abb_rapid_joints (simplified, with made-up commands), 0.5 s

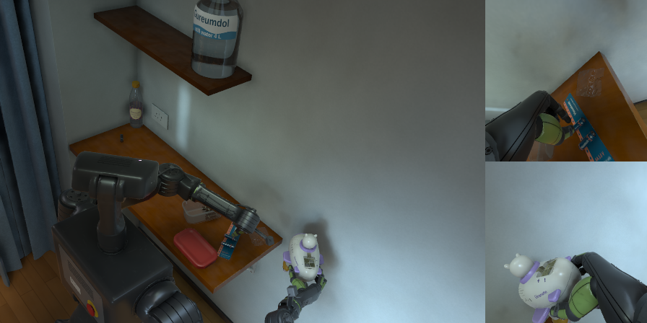R joints 4 53 -17 116 -6 -24 145, 543 -261 148, 67 73 -12, 74 -68 -3, 73, tips 16 3 125, 21 92 126, 4 90 125, -12 85 121, -28 104 102. L joints 81 3 -95 73 47 -103 83, 542 43 55, -15 36 -92, -93 -37 1, 0, tips 15 -36 125, 16 -56 126, 6 -44 74, -10 -40 66, -22 -39 60. Torso joints 399. Base. Camera -328 -639 1271, 61 49 -62, 71 -69 14
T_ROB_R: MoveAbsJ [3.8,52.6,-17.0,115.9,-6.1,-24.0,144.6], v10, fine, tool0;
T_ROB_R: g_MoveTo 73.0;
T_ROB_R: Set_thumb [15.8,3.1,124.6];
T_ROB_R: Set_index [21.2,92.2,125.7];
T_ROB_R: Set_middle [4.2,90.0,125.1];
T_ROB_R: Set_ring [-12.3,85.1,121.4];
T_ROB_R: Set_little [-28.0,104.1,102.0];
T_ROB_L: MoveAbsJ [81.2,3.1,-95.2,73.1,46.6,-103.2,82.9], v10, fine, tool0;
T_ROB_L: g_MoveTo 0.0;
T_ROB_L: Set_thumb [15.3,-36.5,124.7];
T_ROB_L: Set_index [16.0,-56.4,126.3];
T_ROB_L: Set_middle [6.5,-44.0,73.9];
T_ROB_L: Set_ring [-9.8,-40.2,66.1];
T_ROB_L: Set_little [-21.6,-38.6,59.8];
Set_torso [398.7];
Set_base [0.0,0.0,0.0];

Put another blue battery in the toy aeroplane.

T_ROB_R: MoveAbsJ [3.8,52.5,-16.9,115.9,-6.2,-24.0,144.7], v10, fine, tool0;
T_ROB_R: g_MoveTo 58.4;
T_ROB_R: Set_thumb [21.5,57.1,110.6];
T_ROB_R: Set_index [19.8,55.1,120.7];
T_ROB_R: Set_middle [4.5,70.0,122.4];
T_ROB_R: Set_ring [-12.3,85.0,121.4];
T_ROB_R: Set_little [-28.1,104.8,101.3];
T_ROB_L: MoveAbsJ [78.8,0.2,-94.4,72.6,47.0,-108.3,89.6], v80, fine, tool0;
T_ROB_L: g_MoveTo 11.2;
T_ROB_L: Set_thumb [15.3,-28.9,124.5];
T_ROB_L: Set_index [15.3,-65.3,125.9];
T_ROB_L: Set_middle [6.5,-44.0,74.1];
T_ROB_L: Set_ring [-9.9,-40.5,66.4];
T_ROB_L: Set_little [-21.3,-38.6,59.8];
